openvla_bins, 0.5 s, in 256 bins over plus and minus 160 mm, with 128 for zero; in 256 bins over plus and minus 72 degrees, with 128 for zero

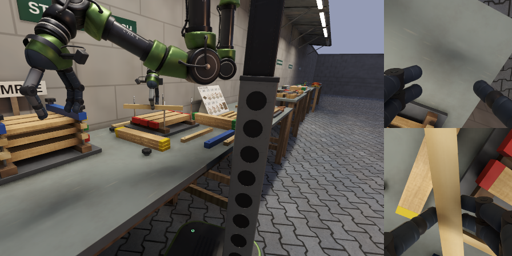R -186 -107 971, -4 96 29, 0 -29 96, 19, tips 0 -17 144, 12 19 147, -12 19 147. L -303 -43 454, -4 96 28, -26 26 -93, 57, tips 0 37 145, 12 -37 147, -12 -36 147. Base. Camera 354, 4 -96 -28

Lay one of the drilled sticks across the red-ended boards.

88 75 186 127 172 140 8 128 128 128 128 128 128 128 128 128 128 128 128 128 128 128 114 128 128 128 128 128 128 128 128 128 128 128 128
